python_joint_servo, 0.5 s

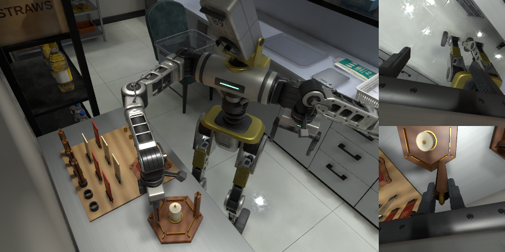R joints 91 10 -91 59 -89 90 -85, 548 -47 221, 0 0 -100, 71 70 0, 23. L joints 109 81 -69 143 125 -110 69, 220 271 354, 0 0 -100, 0 -100 0, 110. Torso joints 472. Base. Camera 925 259 1010, -65 -33 -69, -48 88 3
right.servo_j([1.586, 0.169, -1.584, 1.032, -1.551, 1.573, -1.488])
right.gripper.move(0.023)
left.servo_j([1.897, 1.414, -1.201, 2.494, 2.182, -1.923, 1.203])
left.gripper.move(0.110)
torso.move(0.472)
base.move(0.000, 0.000, 0.000)

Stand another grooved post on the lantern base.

right.servo_j([1.535, -0.063, -1.606, 0.940, -1.577, 1.525, -1.485])
right.gripper.move(0.000)
